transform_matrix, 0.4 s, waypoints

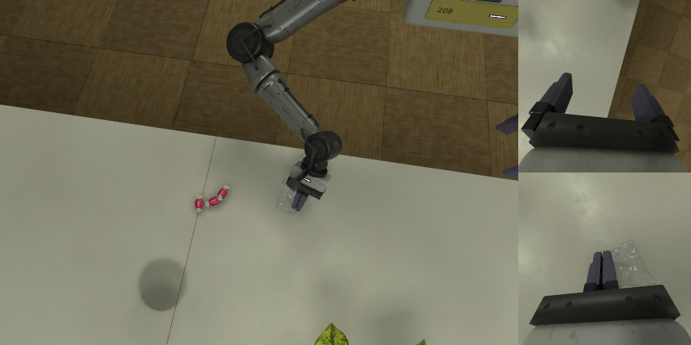R 520 -344 36, 60 -22 -77, -34 -94 0, 1. L 445 67 315, 3 -52 -85, -100 -8 2, 94. Base. Camera 969 -375 1160, -42 -7 -91, -16 99 0
right matrix: 0.719 -0.342 0.605 0.520 -0.261 -0.940 -0.221 -0.344 0.644 0.001 -0.765 0.036; gripper: 0.001
left matrix: 0.079 -0.996 0.029 0.445 -0.851 -0.083 -0.518 0.067 0.519 0.016 -0.855 0.315; gripper: 0.094
base: 0.000 0.000 0.000

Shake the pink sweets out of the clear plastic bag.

right matrix: 0.719 -0.342 0.605 0.553 -0.261 -0.940 -0.221 -0.317 0.644 0.001 -0.765 0.036; gripper: 0.000
left matrix: 0.079 -0.996 0.030 0.445 -0.852 -0.083 -0.518 0.067 0.518 0.016 -0.855 0.315
